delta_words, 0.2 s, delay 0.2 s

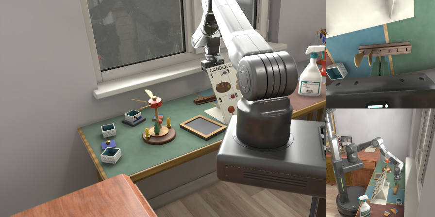R 211 549 1409, 1 100 -1, -94 0 -35, 2. Base. Camera 645, -4 43 90, 100 9 0

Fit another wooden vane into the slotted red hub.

R left 15 up 47 near 35 ccw 10 tipright 6 close 1 B500500500
